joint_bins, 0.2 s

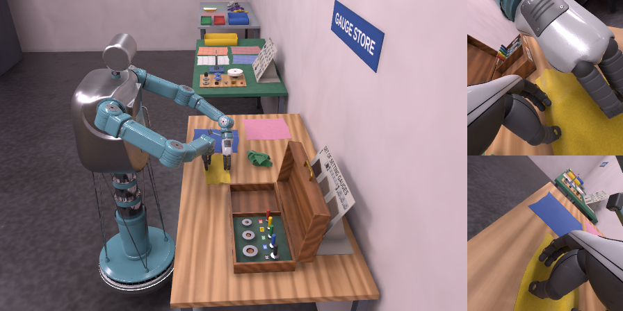R joints 70 25 -95 87 85 -39 -26, 437 -9 27, -1 0 -100, 13 99 0, 40, tips 15 19 125, 24 74 125, 7 75 125. L joints 70 7 -87 47 105 -50 -58, 535 -10 26, -1 0 -100, -10 99 0, 40, tips 15 -20 124, 24 -74 125, 6 -74 125. Torso joints 379. Base. Camera 470 -1682 1143, 5 84 -53, 100 -6 0

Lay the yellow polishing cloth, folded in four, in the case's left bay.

127 127 127 126 129 130 126 106 128 128 128 128 128 128 128 128 128 127 126 129 124 129 128 125 106 128 128 128 128 128 128 128 128 128 127 128 128 128
